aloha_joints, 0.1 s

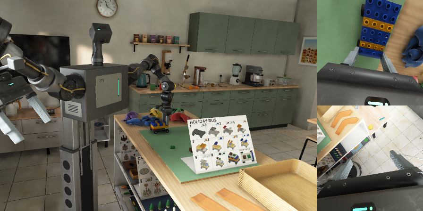R joints -6 122 1 67 -63 54 68, 456 -673 489, 49 27 -83, 40 -91 -6, 110. L joints 38 107 -83 117 -45 -6 148, 186 612 90, 0 0 -100, -76 65 0, 62. Torso joints 837. Base. Camera 975 -1013 702, -45 85 -26, 88 48 5
[0.660, 1.875, -1.440, 2.048, -0.785, -0.097, 2.591, 0.57, -0.097, 2.136, 0.011, 1.168, -1.107, 0.948, 1.191, 1.00, 0.837, 0.000, 0.000, 0.000]

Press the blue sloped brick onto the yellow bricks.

[0.652, 1.849, -1.460, 2.023, -0.764, -0.103, 2.582, 0.48, -0.095, 2.138, 0.018, 1.177, -1.109, 0.941, 1.200, 1.00, 0.837, 0.000, 0.000, 0.000]
